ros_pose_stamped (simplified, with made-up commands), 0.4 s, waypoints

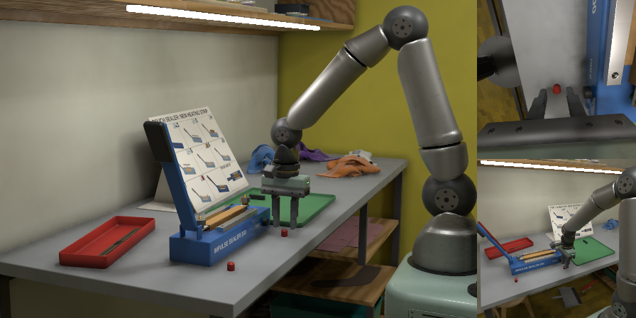R 419 25 34, 0 0 -100, 100 0 0, 33. Camera -116 1472 452, 41 -90 -17, -91 -42 1
pose: {position: {x: 0.4188, y: 0.0248, z: 0.0338}, orientation: {x: 0.706, y: 0.708, z: -0.001, w: 0.001}}
gripper: {position: 0.0331}

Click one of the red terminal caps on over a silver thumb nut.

pose: {position: {x: 0.4192, y: 0.0251, z: 0.0158}, orientation: {x: 0.706, y: 0.708, z: 0.000, w: 0.002}}
